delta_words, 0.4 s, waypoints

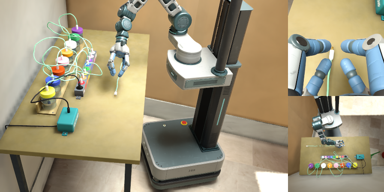R -81 931 1393, -7 66 -75, -81 39 43, 30, tips 0 -25 158, 25 0 157, 0 25 157, -25 0 157. Base. Camera 1049, 4 61 79, 100 -6 0

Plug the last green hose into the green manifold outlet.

R left 1 down 44 away 24 tipnear 5 cw 5 tipright 10 open 1t500500500i500500500m500500500r500500501 B500500500
